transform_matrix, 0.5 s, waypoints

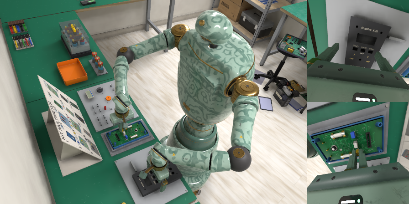R 522 -49 853, 0 0 -100, 100 -4 0, 8. L 514 268 855, 0 0 -100, -4 -100 0, 110. Base. Camera 880 688 1953, -40 -55 -73, -85 52 8
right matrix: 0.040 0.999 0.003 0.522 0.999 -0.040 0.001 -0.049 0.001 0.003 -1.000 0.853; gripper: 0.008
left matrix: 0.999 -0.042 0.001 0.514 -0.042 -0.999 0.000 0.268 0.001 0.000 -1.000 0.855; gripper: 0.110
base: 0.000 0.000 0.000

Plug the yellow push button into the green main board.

right matrix: 0.040 0.999 0.005 0.522 0.999 -0.040 0.002 -0.049 0.002 0.005 -1.000 0.852; gripper: 0.023
left matrix: 0.999 -0.033 0.003 0.515 -0.033 -0.999 0.001 0.268 0.003 -0.001 -1.000 0.854
